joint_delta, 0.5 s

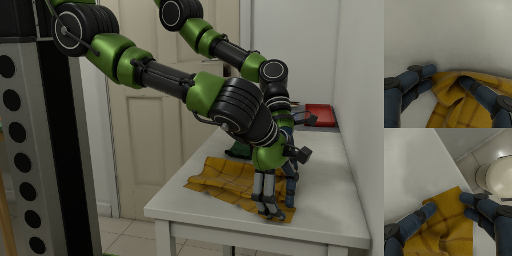R joints 8 18 55 48 -56 84, 624 -224 821, 21 0 -98, -46 -88 -9, 33, tips 0 -24 145, 12 23 146, -12 29 145. L joints -19 31 35 47 -47 83, 629 -21 819, 21 0 -98, 9 -100 2, 32, tips 0 24 145, 12 -23 146, -12 -28 145. Torso joints 772. Base. Camera 659 -854 1154, -31 91 -27, 95 32 -4

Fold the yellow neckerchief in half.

R474348787424346630498t500499501i500500500m500495501 L492327855419288643499t500501500i500499500m500504501 B500500500
